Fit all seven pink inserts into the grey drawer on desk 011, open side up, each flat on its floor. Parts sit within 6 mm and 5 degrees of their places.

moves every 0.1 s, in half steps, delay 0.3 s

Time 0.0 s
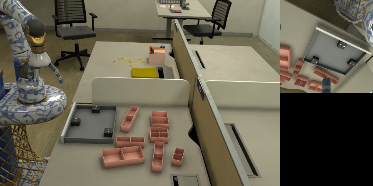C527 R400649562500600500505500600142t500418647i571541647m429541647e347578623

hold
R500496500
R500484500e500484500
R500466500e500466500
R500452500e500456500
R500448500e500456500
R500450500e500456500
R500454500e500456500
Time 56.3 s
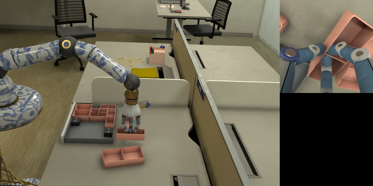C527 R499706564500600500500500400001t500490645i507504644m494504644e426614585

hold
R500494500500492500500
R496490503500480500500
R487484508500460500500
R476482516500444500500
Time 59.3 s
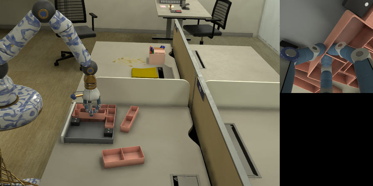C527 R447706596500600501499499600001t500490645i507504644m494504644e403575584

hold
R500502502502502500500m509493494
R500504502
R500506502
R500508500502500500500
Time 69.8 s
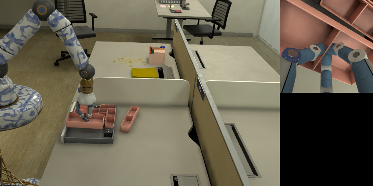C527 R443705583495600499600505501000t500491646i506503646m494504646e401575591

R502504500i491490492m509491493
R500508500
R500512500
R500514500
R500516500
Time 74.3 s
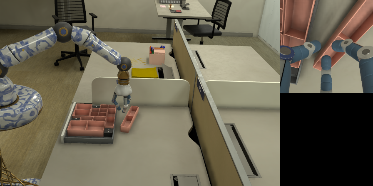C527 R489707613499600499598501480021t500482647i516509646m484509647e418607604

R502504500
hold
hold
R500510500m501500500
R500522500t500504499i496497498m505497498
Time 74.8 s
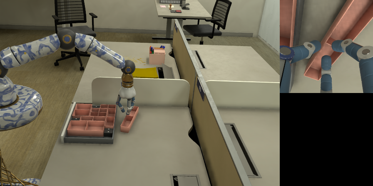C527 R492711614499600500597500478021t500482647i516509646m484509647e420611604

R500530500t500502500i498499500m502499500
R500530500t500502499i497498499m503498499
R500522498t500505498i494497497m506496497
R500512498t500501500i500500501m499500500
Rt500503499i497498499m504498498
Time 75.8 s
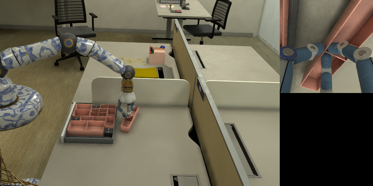C527 R492718614500600500597500478005t500489644i509505644m492505644e421615604

Rt500510495i487493493m513493492
Ri489494495m511494495
R500496500t500508497i491495496m508495496
R500486500
R500474500m508495495
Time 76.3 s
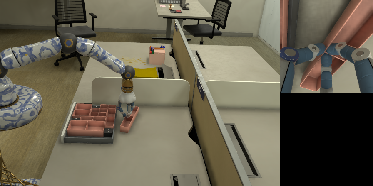C527 R492718614500600500597500478002t500490645i507504645m493504645e421616604

R500456500
R500444500
R500442500t500509496i490493494m510494494e486468504
R498454498t500509495i490493493
R498474500
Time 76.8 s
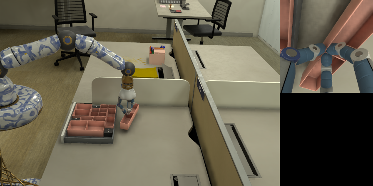C527 R492709614500600500597500478002t500490646i507504645m493504645e420610604

R500490500
hold
hold
R498490498500492500500
R493482493500482500500
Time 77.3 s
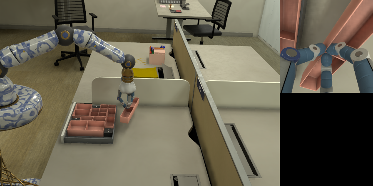C527 R492703614500600500597500478001t500490645i507504645m493504645e418607604

R480474477500464498500
R467472459500450498500
R450478441502440500500
R440486428500434500500
R435492423500432498500
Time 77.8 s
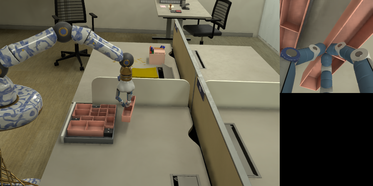C527 R488699609501600500600499501001t500490645i507504645m493504645e416598602

R433496421500430498500
R433498419500430500500
R433498419498430500500
R435500421498432498500
R435502421500432498500
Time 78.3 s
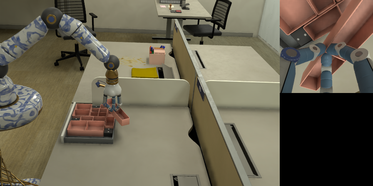C527 R473697592502600501584497553001t500490645i507504645m493504645e410584591

R435504421500432498500m510493493
R437510423498432498500
R446518436498434498500
R458526450498442500500
R475526469498458500500
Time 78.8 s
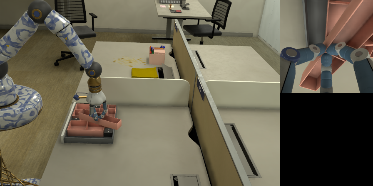C527 R455698569504600502532497595001t500490645i507504645m493504645e401572570

R490522487498472500500
R498514498500486500500
R500504500
hold
hold
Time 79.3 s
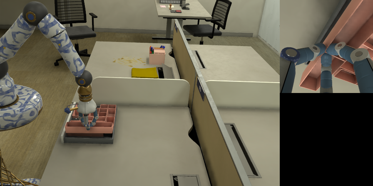C527 R449704562504600503497498600001t500490646i507504645m493504645e402573562

R498500502
R499502504498500498500
R500506502
R500508502
R500512500
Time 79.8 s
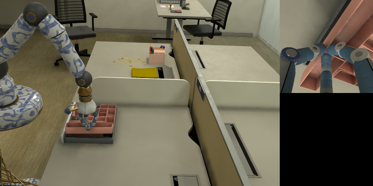C527 R449704562504600503497498600001t500490646i507504645m493504645e402573562

R500514502
R501514504
R499514504
R496514501
R495514497i491492493m509493494
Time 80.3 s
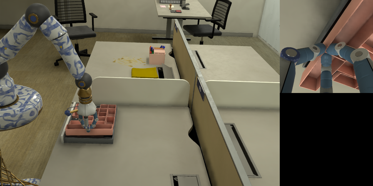C527 R449707563505600502497498600001t500490646i507504645m493504645e403574563

R495516497
R495516497500500502500
R500516500501500504500e513512506
R502516502501500506500
R502518502
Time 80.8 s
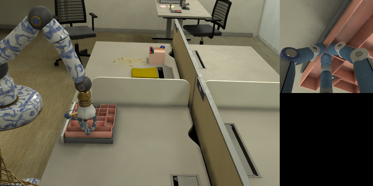C527 R448711562504600502497498600001t500490646i507504645m493503645e406577562

R502516500499500504500
R502514500
R500508500500500500500
R500504500
hold
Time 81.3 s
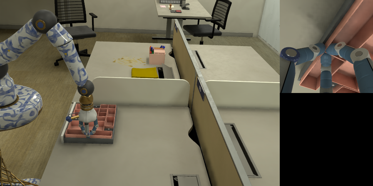C527 R448716563500600502497498600001t500490646i507504644m493503645e410581564

hold
Rt500507497i493494496m507495496
Rt500502499i498498499m502498499
Rt500499500i501500500m499500500
Rt500499500i501500500m499501500
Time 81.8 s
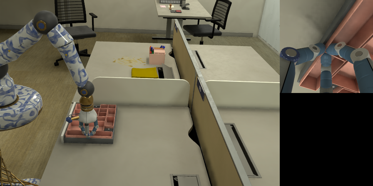C527 R448716563501600502498498600001t500490645i507504645m493503645e410581563

Rt500498500i502501500m498501500
hold
Rt500498500i501500499
hold
R500498498t500496501i502501500m498501500
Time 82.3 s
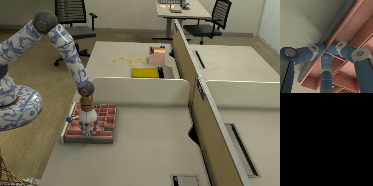C527 R448716563501600502498498600006t500488645i509505645m491505645e410581563

R500486500t500493501i505503501m495503500
R500470500t500495501m496503501
R498448502t500492500i509505501m491505501
R496430503t500489500i512507501m488507501
R493410507t500489500i512507501m488507501
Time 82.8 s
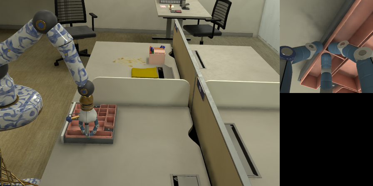C527 R448713563501600502498498600015t500482646i513507645m488507645e408579563

R490400512
R484406517
R481424519
R483450519
R486474514
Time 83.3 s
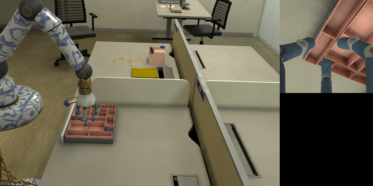C527 R447693564501600502498498600042t500471646i525514646m475514647e397568565

R491490509
R498496502
hold
hold
R500500500
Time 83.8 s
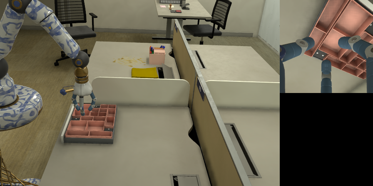C527 R443684568501600502498498600044t500470646i526515647m474515647e387562568

hold
hold
hold
hold
hold
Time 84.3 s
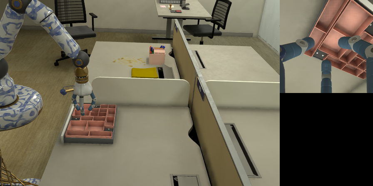C527 R443684568501600502497498600044t500470646i526515647m474515647e387562568

hold
hold
hold
hold
hold
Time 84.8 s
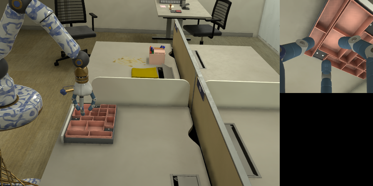C527 R443684568501600502497498600044t500470646i526515647m474515647e387562568

hold
hold
hold
hold
hold
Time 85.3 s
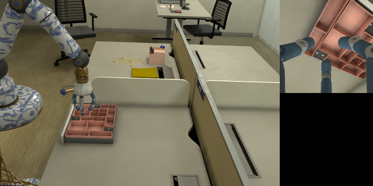C527 R443684568501600502497498600044t500470646i526515647m474515647e387562568

done
